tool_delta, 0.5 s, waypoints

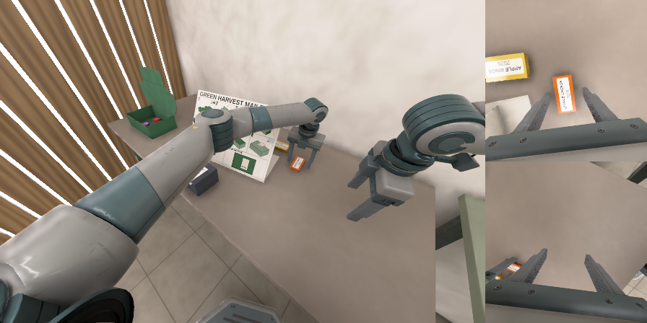R 304 379 259, 4 98 17, -38 18 -91, 90. L 255 500 547, 7 99 11, 84 0 -55, 78. Base. Head 13 42. Camera 525, 0 67 74, 100 0 0

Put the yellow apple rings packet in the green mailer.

R500500500 L499500508500500500500 B500500500
